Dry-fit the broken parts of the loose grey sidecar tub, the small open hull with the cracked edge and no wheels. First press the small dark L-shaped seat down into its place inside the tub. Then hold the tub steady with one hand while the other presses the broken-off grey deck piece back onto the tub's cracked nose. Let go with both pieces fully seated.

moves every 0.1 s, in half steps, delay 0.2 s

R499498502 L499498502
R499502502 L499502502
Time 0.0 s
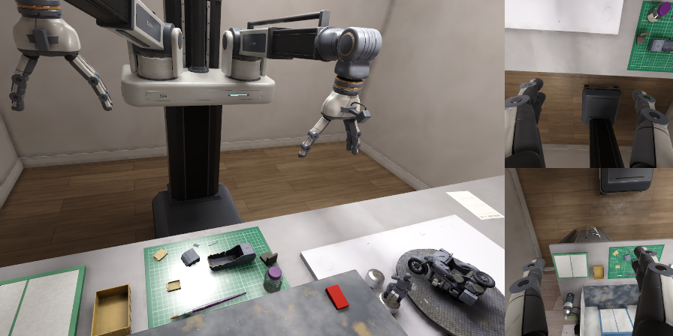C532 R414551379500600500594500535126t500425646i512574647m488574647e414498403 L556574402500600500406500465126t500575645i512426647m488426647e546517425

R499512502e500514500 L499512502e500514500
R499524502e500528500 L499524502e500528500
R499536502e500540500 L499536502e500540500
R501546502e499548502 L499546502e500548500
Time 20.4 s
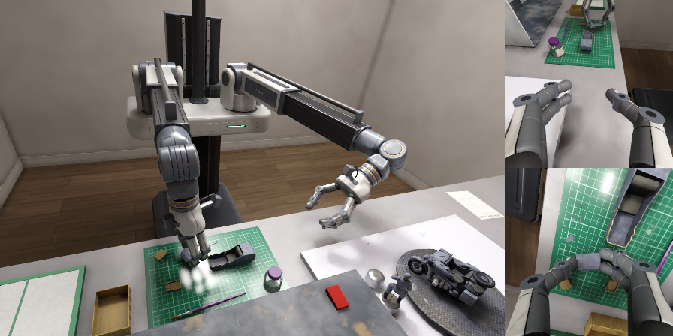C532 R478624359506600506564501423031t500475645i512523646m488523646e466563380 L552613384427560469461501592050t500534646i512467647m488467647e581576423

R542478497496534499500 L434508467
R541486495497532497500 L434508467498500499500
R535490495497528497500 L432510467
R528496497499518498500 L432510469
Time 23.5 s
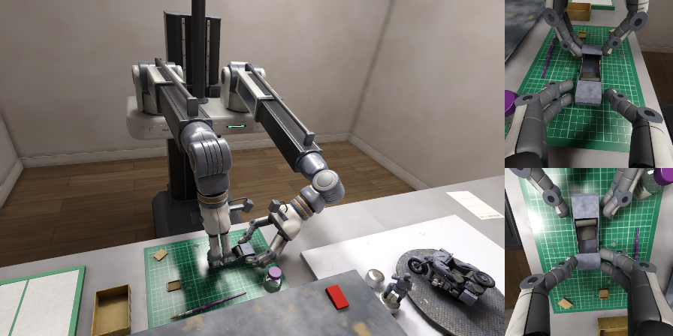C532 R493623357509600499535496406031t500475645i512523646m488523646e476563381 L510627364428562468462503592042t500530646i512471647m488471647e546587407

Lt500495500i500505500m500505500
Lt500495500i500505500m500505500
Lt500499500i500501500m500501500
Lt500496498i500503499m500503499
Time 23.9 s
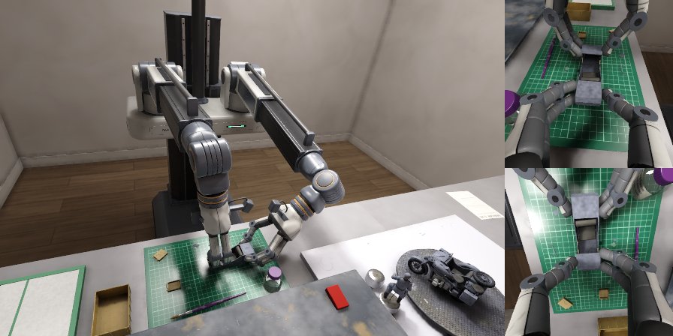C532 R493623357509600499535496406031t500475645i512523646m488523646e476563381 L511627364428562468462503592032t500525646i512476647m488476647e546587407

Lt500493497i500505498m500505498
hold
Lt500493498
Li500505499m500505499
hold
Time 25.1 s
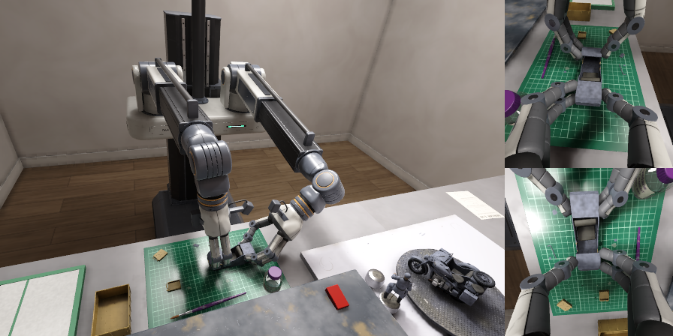C532 R493624357508600500534497406031t500475645i512523646m488523646e477564380 L511627364428562468462503592030t500524645i512477646m488476646e546587407

Rt500502500i500499500m500499500
Rt500499500i500501500m500501500
Rt500498500i500502500m500502500
Rt500497500i500503500m500503500
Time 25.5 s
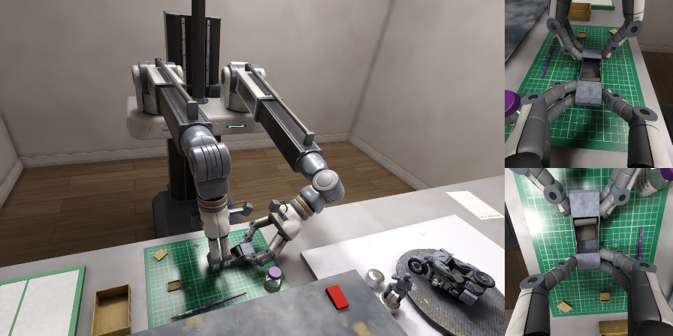C532 R492625357508600500535497406032t500475646i512524647m488524647e476564380 L510627364428562468462503592030t500524645i512477646m488476646e546587407

Rt500497500i500504500m500504500
hold
Rt500498500
hold
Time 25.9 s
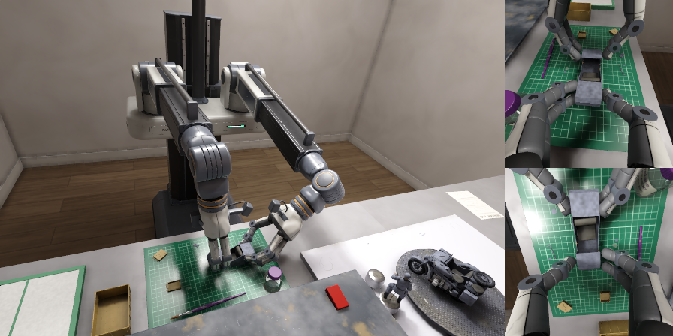C532 R492625357508600500535497406040t500471646i512528647m488528647e476564380 L511627364428562468462503592030t500524645i512477646m488476646e546587407

Ri500501500
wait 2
R499488502
R500478500498500499500
R502472492493500496500
R505474483489500495500
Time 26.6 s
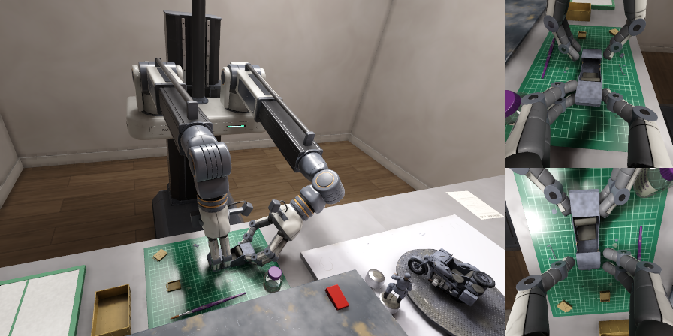C532 R492624357508600500535497406041t500470646i512529647m488529647e476563380 L511627364428562468462503592030t500524645i512477646m488476646e546587407

R506482477487500494500
R509490475489500495500
R505498481491500495500
R503504488
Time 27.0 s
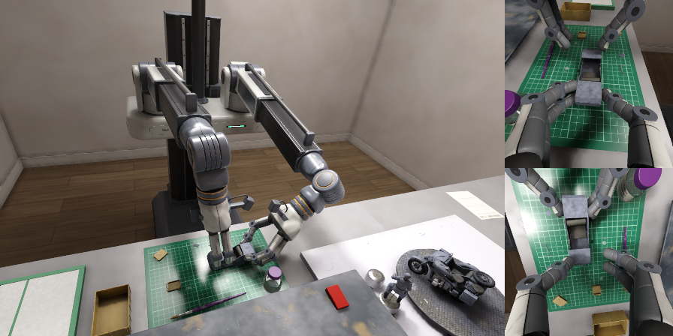C532 R494620353512599492534488407041t500470646i512529647m488529647e476560380 L511627364428562468462503592030t500524645i512477646m488476646e546587407

R501506496
R500506500
R499506502
R499506502
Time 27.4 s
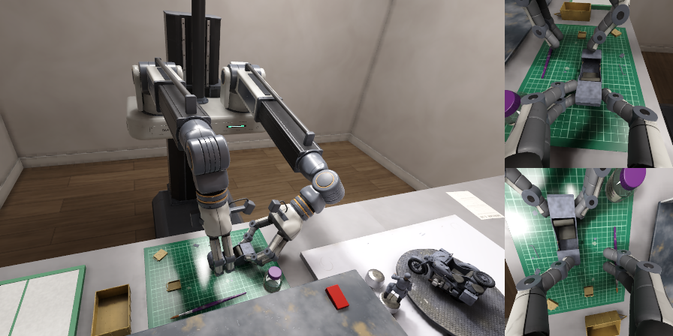C532 R495621350513599489534485407041t500470646i512529647m488529647e476562380 L511627364428562468462503592030t500524645i512477646m488476646e546587407

hold
hold
R499500502t500499500
R499496502
R499496502498500499500
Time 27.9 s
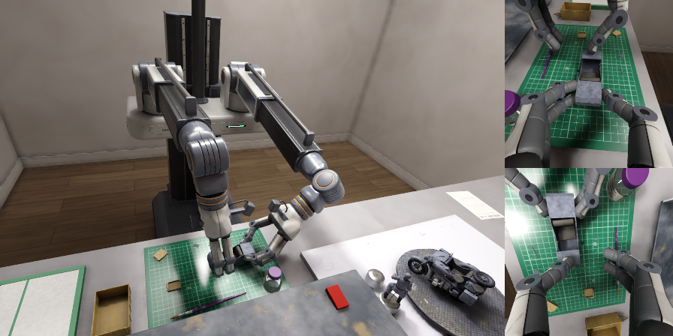C532 R495621350513599490534486407041t500471645i512529647m488529647e476562380 L511627364428562468462503592030t500524645i512477646m488476646e546587407

R499494502
hold
R499494502
R501494502
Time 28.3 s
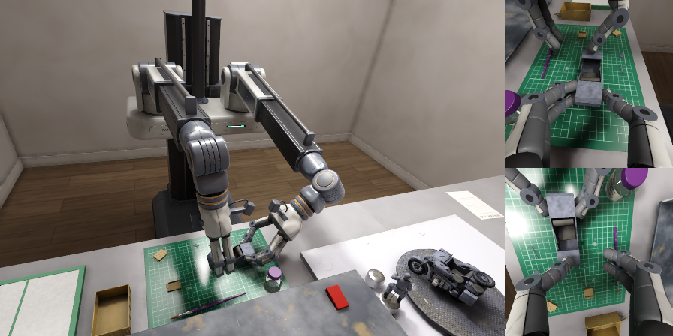C532 R495621350513598489534485407042t500470645i512529647m488529647e476562380 L511627364428562468462503592030t500524645i512477646m488476646e546587407

R503494503
R507496504
R509498505
R507500504
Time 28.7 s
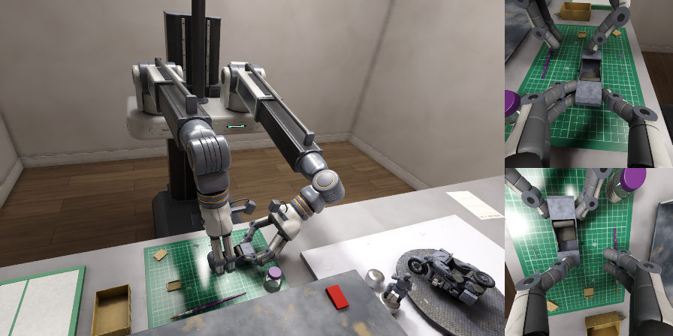C532 R495620351513598489534485407042t500470645i512529647m488529647e476561380 L511627364428562468462503592030t500524645i512477646m488476646e546587407

R503500503
R501502502
hold
R499500502
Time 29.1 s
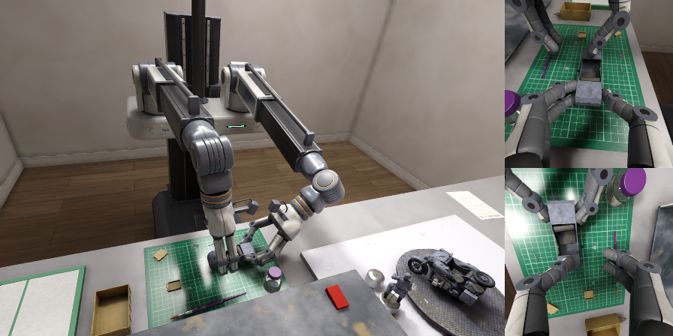C532 R497621351513598489534485407042t500470645i512529647m488529647e477562381 L511627364428562468462503592030t500524645i512477646m488476646e546587407

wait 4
Lt500497499i500503499m500503499
Rt500499501 Lt500500501i500501500m500501500
Lt500502500i500498500m500498500
Lt500502500i500497500m500497500
Lt500503499i500496500m500496500
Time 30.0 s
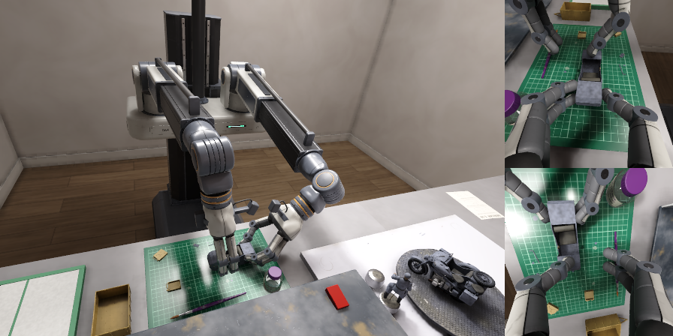C532 R497621351513599489534485407041t500470645i512529647m488529647e477562380 L511627364428562468462503592033t500526646i512476647m488476647e546587407

Lt500507500i500492500m500492500
Lt500507500
hold
hold
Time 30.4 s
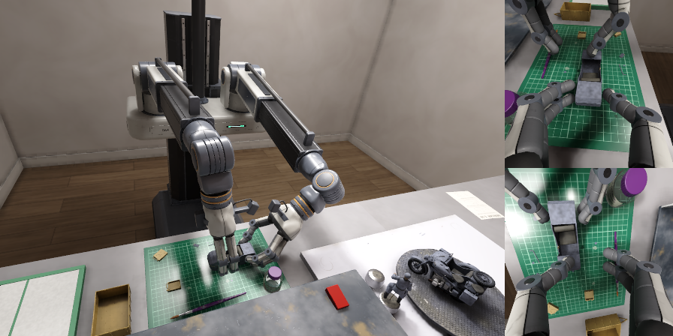C532 R497621351513599489534485407041t500470646i512529647m488529647e477562380 L510627364428562468462503592046t500532645i512469647m488469647e546587407

hold
L501496502
R499498502 L503492503
L507486504
L511480505
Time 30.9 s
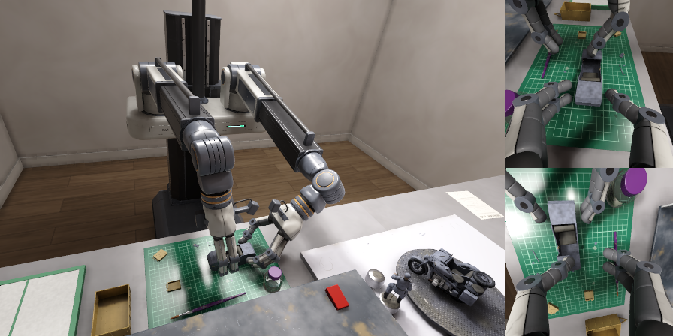C532 R497621351513599489534485407041t500470646i512529647m488529647e477562380 L511627364428562468462503592050t500534645i512467647m488467647e546587407

R499496502 L516474509
Rt500498500 L522468510
R500494500 L526464511
R500492500t500499500 L528458512
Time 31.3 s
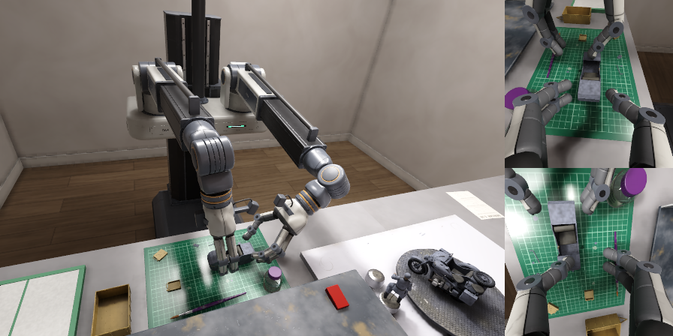C532 R497621351513598489534485407042t500470646i512529647m488529647e477562381 L514623365428562468462503592050t500534645i512467647m488467647e548584408

R498486501t500501500 L529456514
R498476501 L528460512
R494460498 L522464510
R488442499 L518470509
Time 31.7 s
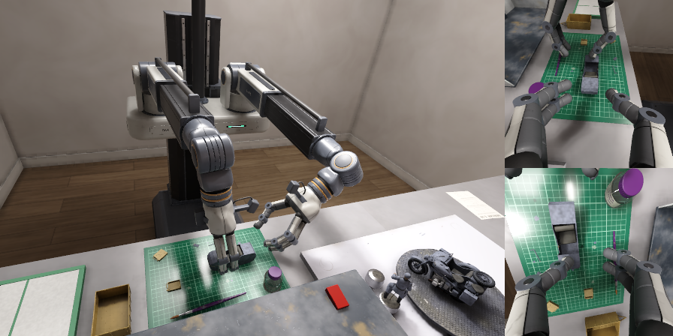C532 R496619351513598489534485407042t500469646i512529647m488529647e477561381 L520614368428562468462503592050t500534645i512467647m488467647e554577410

R481432501 L514476508
R475434499 L511482505
R475446499 L508490502
R482462499
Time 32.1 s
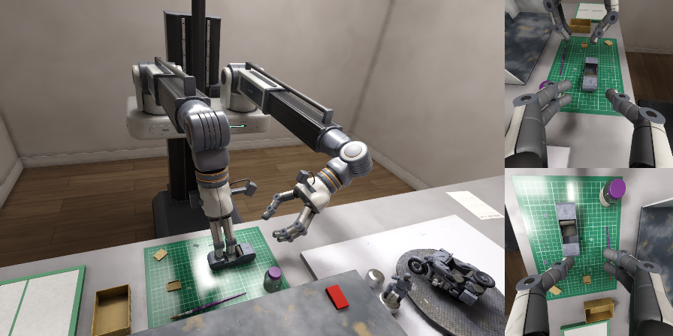C532 R493606350514598489534485407042t500470646i512529647m488529647e474549380 L524608369428562468462503592050t500534645i512467647m488467647e558571411

R489478501 L499496502
R494488500
hold
R499496502
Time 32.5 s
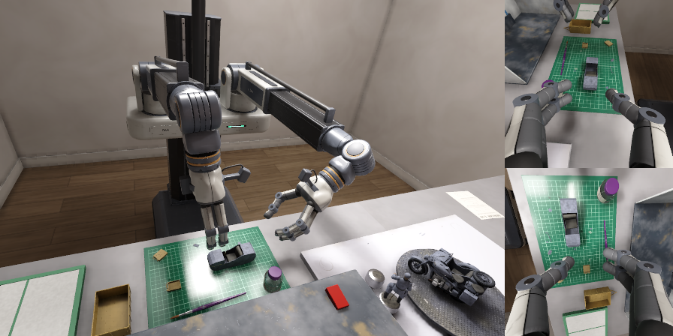C532 R490600350514598489534485407042t500470646i512529647m488529647e472544380 L525608369428562468462503592050t500534645i512467647m488467647e558571411

hold
hold
hold
hold
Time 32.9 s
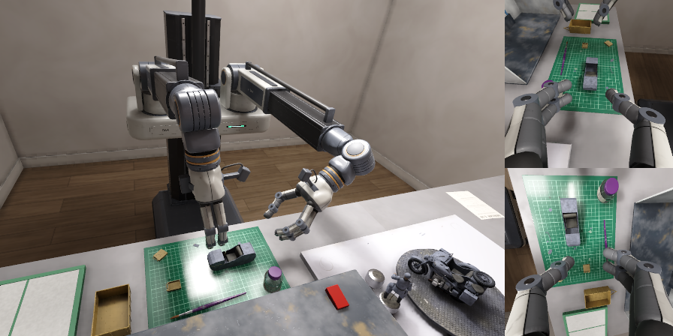C532 R490600350513598489534485407042t500470646i512529647m488529647e472544380 L525608369428562468462503592050t500534645i512467647m488467647e558571411

hold
hold
hold
hold
